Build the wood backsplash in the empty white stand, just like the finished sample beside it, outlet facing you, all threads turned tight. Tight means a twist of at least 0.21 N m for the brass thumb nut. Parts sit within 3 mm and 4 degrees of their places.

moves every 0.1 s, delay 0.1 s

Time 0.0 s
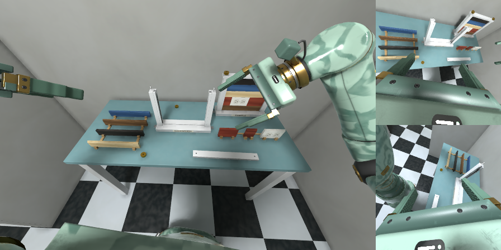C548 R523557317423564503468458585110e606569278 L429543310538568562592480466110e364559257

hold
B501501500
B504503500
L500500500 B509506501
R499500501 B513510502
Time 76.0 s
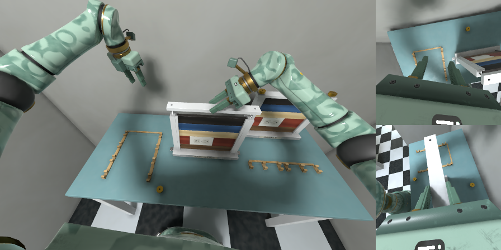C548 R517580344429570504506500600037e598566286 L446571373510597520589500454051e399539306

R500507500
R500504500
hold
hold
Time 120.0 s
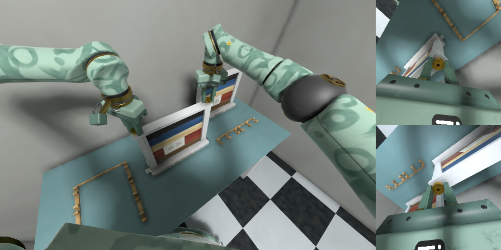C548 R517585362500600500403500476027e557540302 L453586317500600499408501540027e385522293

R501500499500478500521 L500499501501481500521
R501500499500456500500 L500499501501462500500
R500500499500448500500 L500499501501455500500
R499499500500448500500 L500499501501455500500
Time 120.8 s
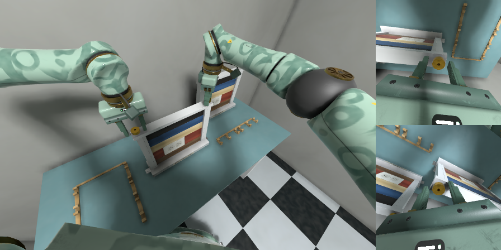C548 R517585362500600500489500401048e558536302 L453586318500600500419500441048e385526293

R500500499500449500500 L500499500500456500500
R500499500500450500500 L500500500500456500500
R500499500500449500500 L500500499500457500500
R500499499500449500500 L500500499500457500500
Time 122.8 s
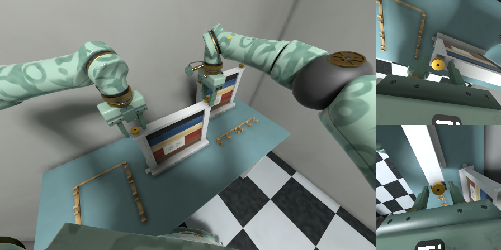C548 R517586362500600500437500578048e557530301 L453586318501600500566500575048e384539295

R500499500500468500500 L500500499500472500500
R500500499500485500492 L500499499500486500500
R500500499500495500500 L500500500500495501492
R500499499500499500492
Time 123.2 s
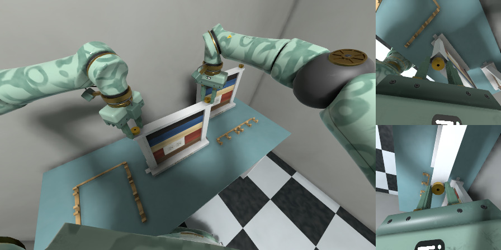C548 R517586362500600500412500547032e557529301 L453586318501600500535500594032e385541295

L500499500500501500492
R500499499500500500492 L500499499
hold
hold
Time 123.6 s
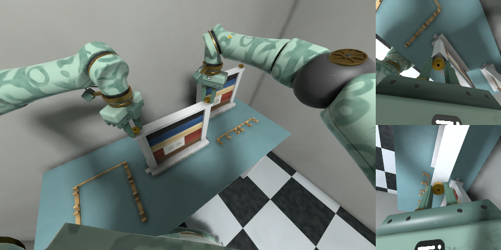C548 R517585362500600500411500546027e557529301 L453586317500600499535501594029e385541295

R500499499500522500500 L500499500500522500492
R500499499500543500500 L500499500500544500500
R500499499500549500500 L500499500500551500500
R500499499500549500500 L500499500500552500500
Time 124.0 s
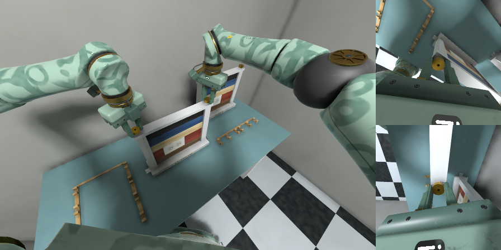C548 R517586362500600500438500578027e557530301 L453586317500600499570500571029e385538295

R500499499500550500500 L500499500500552500500
R500499499500550500500 L500499500500552500500
R500499499500550500500 L500499500500553500500
R500499499500549500500 L500499500500552500500
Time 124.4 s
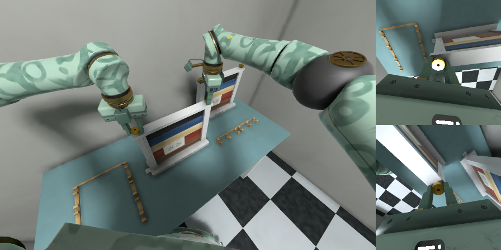C548 R517586362500600500509500600027e557530301 L453586317500600499600500500029e384535295

R500499500500550500500 L500499500500552500500
R500499500500550500500e501506500 L500499500500552500500
R500499500500550500500 L500499500500552499500
R500499500500550500500 L500499500500552499500
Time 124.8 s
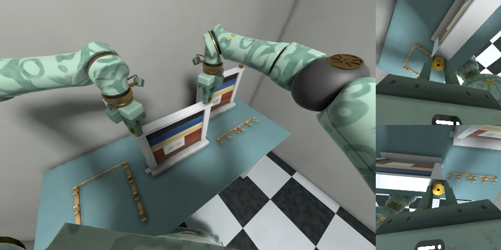C548 R517586362500600500575500566027e558532301 L453586317500600499570500429029e384532294

R500499500500550500500 L500499500500552500500
R500499500500550500500 L500499501500552500500
R500499500500549500500 L500499501500552500500
R500499500500549500500 L500499501500551500500
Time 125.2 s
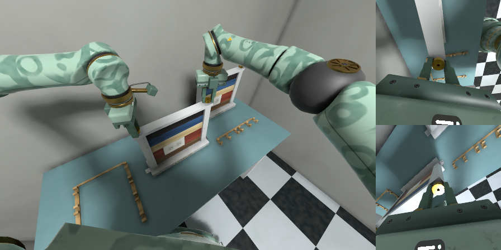C548 R517586362500600500600500495027e558533302 L453586318500600499498499400029e385529294

R500499500500550500500 L500499501500551500500
R500499500500550500500 L500499501500551500500
R500499500500550500500 L500499501500552500500
R500499500500549500500 L500498501501548500500e501490498
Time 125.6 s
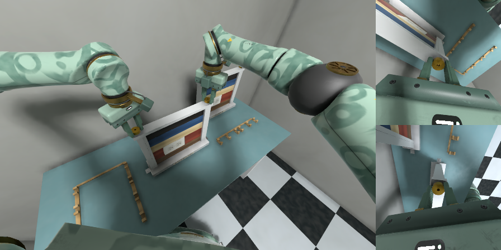C548 R517586362500600500569500427027e558535302 L453586317500600499428500431029e385527294

R500499500500549500500 L500498501501530500500
R500499500500550500500e499507501
R500499500500550500500
R500499500500547500500
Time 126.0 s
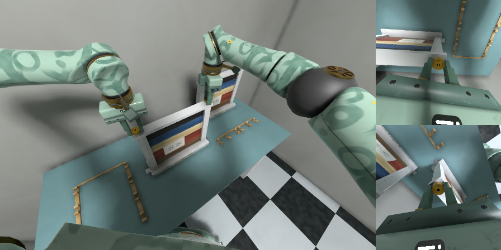C548 R517586362500600500500500400027e558537302 L453586318500600500408500461027e385525293

R500499500500529500500
hold
hold
R500499500500500500500
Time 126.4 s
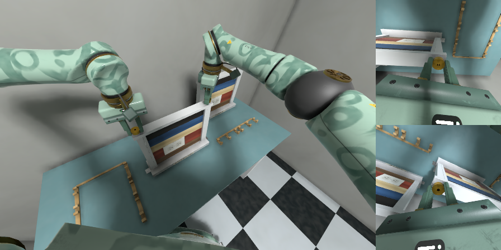C548 R517586362500600500466500406027e558537302 L453586318500600500408500461027e385525293

R500499500500503500500 L501499500500503500500
R500499500500516500500 L501499500500517500500
R500499500500528500500 L501499500500529500500
R500499500500521500500 L500499500500521500500
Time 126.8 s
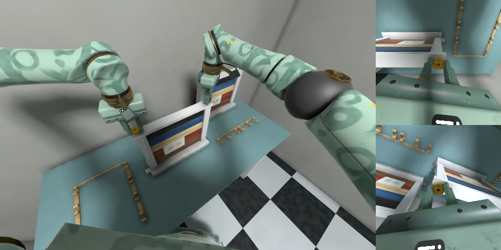C548 R517586362500600500451500413027e558538302 L453586318500600500403500477027e385524293

R500499500500508500500 L500499500500508500500
hold
hold
R500499500500518500500 L500499500500518500500
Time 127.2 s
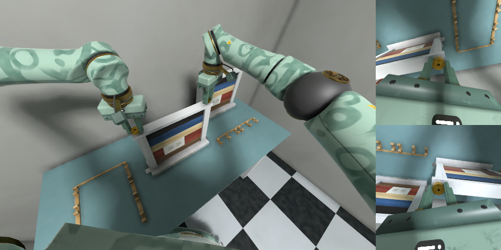C548 R517586362500600500441500419027e558538302 L453586318500600500401500489027e385524293

R500499500500532500500 L500499500500532500500
R500499500500523500500 L500499500500523500500
L500499499
R501499499500503500500
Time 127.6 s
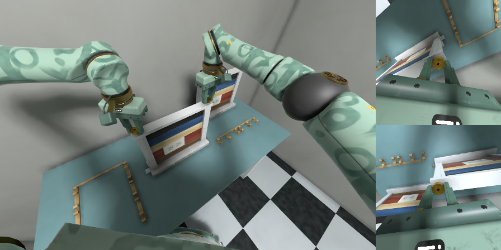C548 R517585362500600500420500440028e557539302 L453586318500600500402500518029e385523293

hold
R501499499500504500500
R501499499500518500500
R501499499500530500500
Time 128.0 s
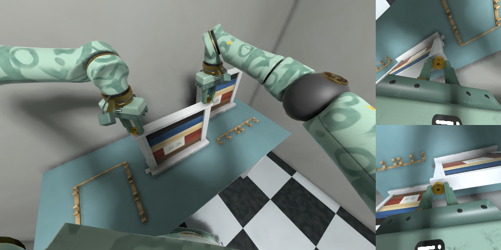C548 R517585362500600500417500444029e558539302 L453586318500600500402500518029e385523293

R500499500500522500500
R500499500500509500500
L500499498500501500500
hold
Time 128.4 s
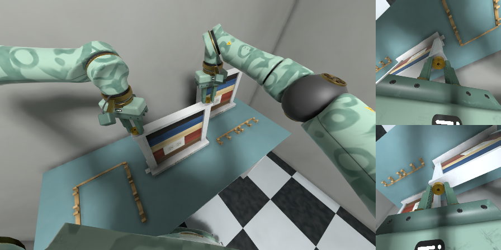C548 R517585362500600500406500467029e557539302 L453586318500600500402500518029e385523293

R500499500500500500527 L500499498500501500528
hold
hold
R500500499
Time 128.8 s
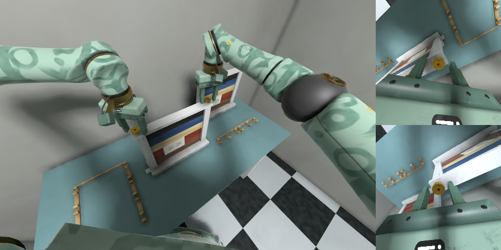C548 R517585362500600500406500467056e557539302 L453586318500600500402501519057e385523293

R500498499 L500497500
R500485499 L500485499
R503471498501500500505 L500472496500500500504
R513466491 L502466485
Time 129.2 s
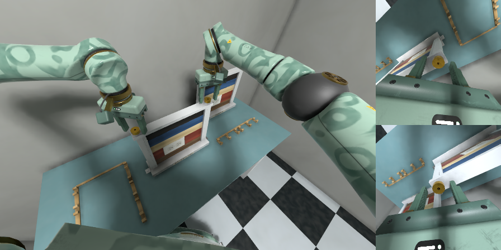C548 R517581362500600500406500467056e558535301 L453582317500600500402500519057e385520291

R524467485500500500509 L504467472500500500506
R533474480 L505474462
R536482478499500500503 L505482458500500501503
R530488481 L504488464
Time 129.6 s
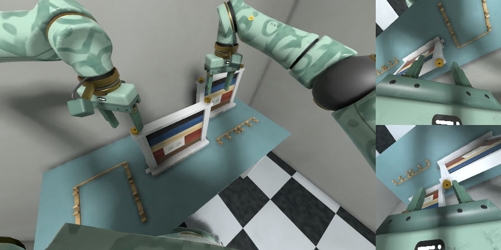C548 R528569355500600501405500467070e575530299 L455569305500600500402500519070e384515288

R522491487 L503492474499500500500e500492496
R511495493 L501496487
hold
hold
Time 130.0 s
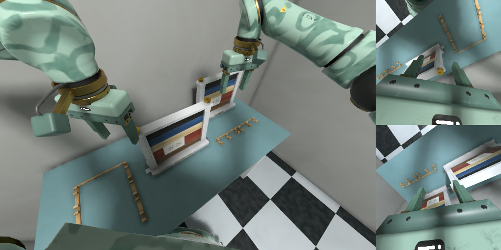C548 R536566351500600500406500467070e582529297 L455567296500600500402500519070e383513287

R501500500
hold
hold
hold
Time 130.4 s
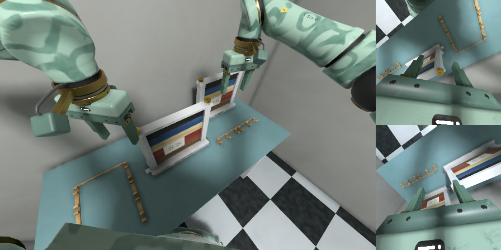C548 R537566351500600500406500467070e582529297 L455567296500600500402500519070e383513287

hold
L500500499
hold
hold
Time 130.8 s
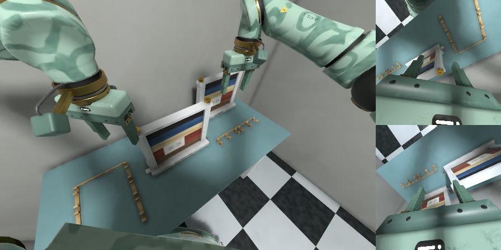C548 R537566351500600500406500467070e582529297 L456567296500600500402500519070e383513287

hold
hold
hold
hold
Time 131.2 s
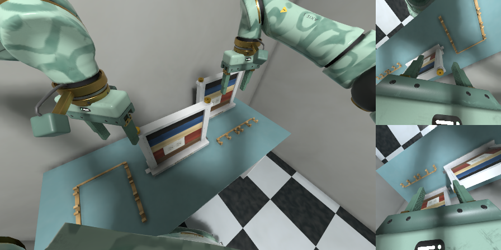C548 R537566351500600500406500467070e582529297 L456567296500600500402500519070e383513287

done
